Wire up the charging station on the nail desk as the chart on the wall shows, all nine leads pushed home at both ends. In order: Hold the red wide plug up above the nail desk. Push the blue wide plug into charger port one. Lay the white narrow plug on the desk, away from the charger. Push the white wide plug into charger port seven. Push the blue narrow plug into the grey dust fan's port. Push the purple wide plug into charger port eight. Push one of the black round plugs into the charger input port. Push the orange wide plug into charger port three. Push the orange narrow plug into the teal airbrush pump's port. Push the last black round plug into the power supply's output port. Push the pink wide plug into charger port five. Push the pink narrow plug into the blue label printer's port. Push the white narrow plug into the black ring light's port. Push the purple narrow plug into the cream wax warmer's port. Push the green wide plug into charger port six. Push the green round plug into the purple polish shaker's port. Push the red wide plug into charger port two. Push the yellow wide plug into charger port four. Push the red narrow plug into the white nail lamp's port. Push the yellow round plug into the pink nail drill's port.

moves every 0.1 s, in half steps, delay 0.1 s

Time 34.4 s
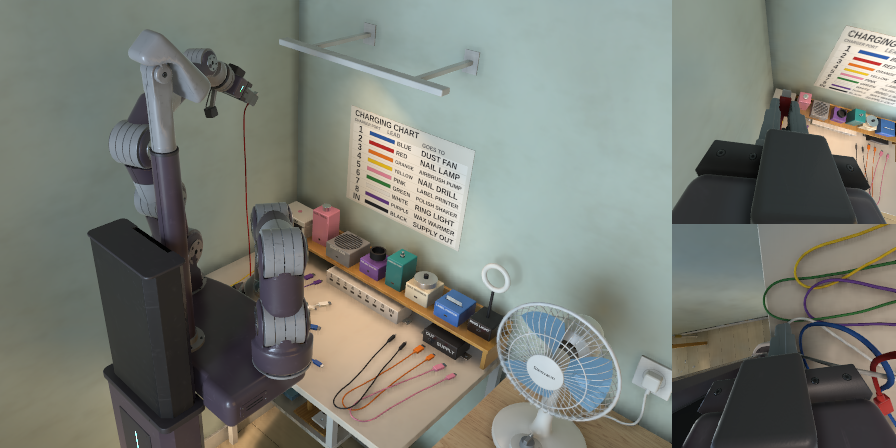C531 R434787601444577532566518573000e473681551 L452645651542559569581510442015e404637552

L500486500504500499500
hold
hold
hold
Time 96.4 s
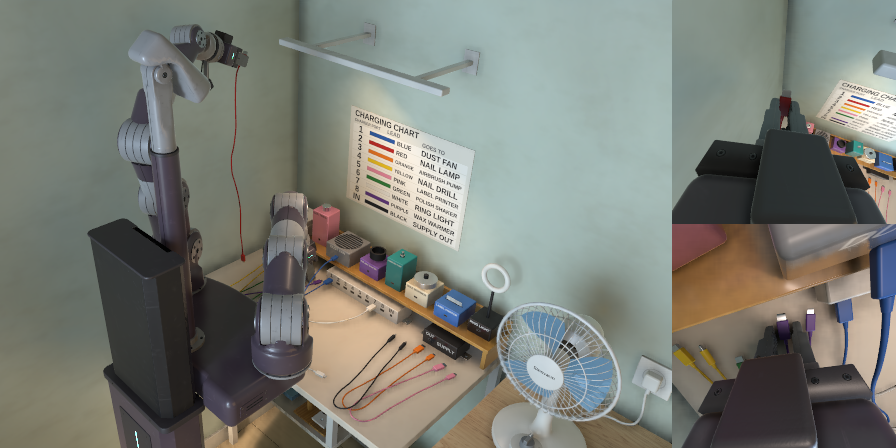C531 R492788653521596516563500422025e480694586 L446623657541542581587510451015e407637554

hold
hold
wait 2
R497480494
R492456491
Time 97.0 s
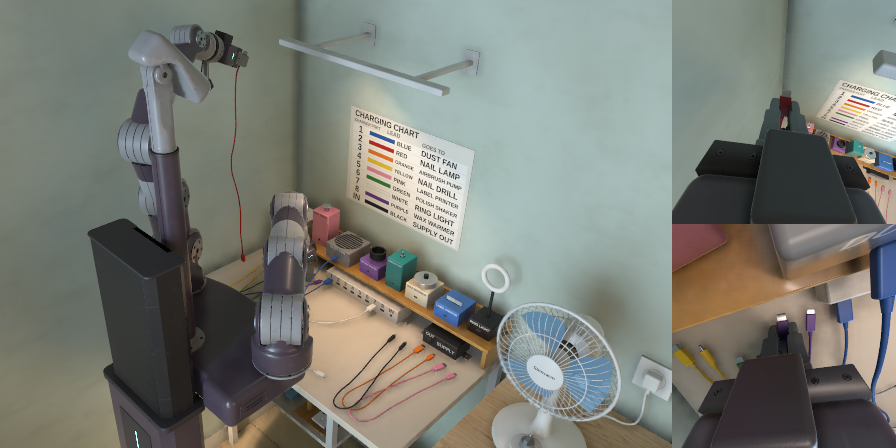C531 R492788653521596516563500422015e480694586 L446623657540542581587510452015e407637554

R488436487
R485426484
R485412481
R489406477499498501500
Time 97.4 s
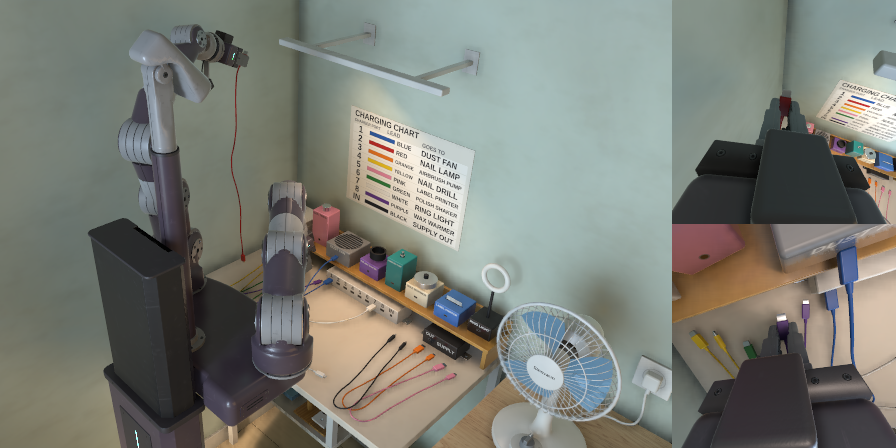C531 R490777651521596517563500422015e479684583 L446623657541542581587510451015e407637554

R509422466
R532444453497496500500
R557470441499496499500
R574490432499496499500
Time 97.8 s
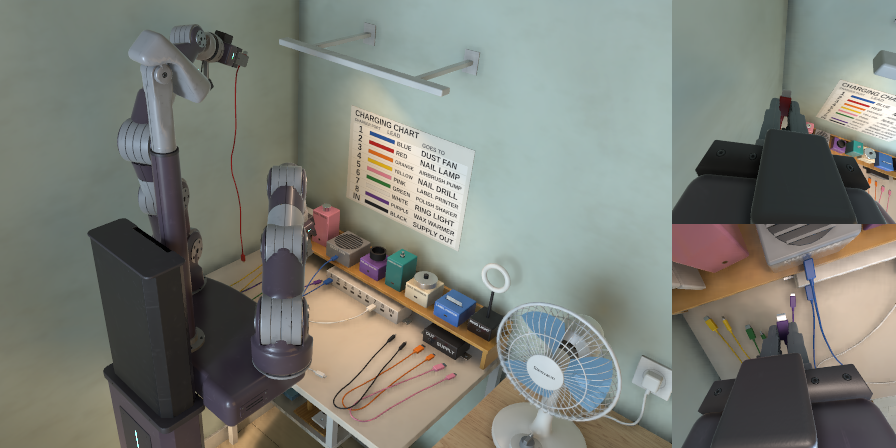C531 R491761644520596517564500424015e480669575 L446623657541542581587510451015e407637554

R581500428499496501500
R582502427499496501500
R581504428499496499500
R581506428499496499500
